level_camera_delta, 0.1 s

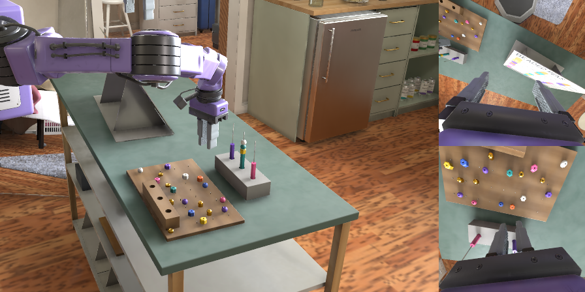R -10 596 1212, 0 100 0, -74 0 67, 20. L -221 319 1485, 0 100 0, -63 0 77, 94. Base. Camera 721, 2 45 89, 100 -4 0

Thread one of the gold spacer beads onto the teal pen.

R457521504500478500500 L500500500 B500500500
